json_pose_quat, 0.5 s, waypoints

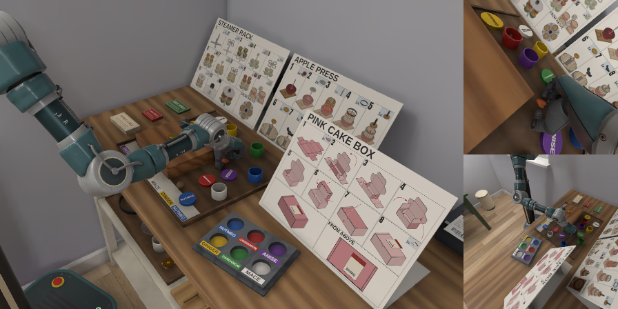R 510 -427 4, 0 -1 -100, 100 1 0, 16, tips 17 25 106, 17 68 107, 6 43 74, -10 40 66, -22 39 59. Base. Camera -353 -976 812, 68 42 -60, 53 -85 1
{"arm": {"position": [0.510, -0.427, 0.004], "rotation": [0.003, 0.704, 0.710, -0.003], "gripper": 0.016, "thumb": [0.017, 0.025, 0.106], "index": [0.017, 0.068, 0.107], "middle": [0.006, 0.043, 0.074], "ring": [-0.010, 0.040, 0.066], "little": [-0.022, 0.039, 0.059]}, "base": [0.000, 0.000, 0.000]}

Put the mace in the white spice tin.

{"arm": {"position": [0.511, -0.426, 0.003], "rotation": [0.002, 0.704, 0.710, -0.004], "gripper": 0.009, "thumb": [0.018, 0.030, 0.106], "index": [0.017, 0.063, 0.108], "little": [-0.021, 0.039, 0.059]}}
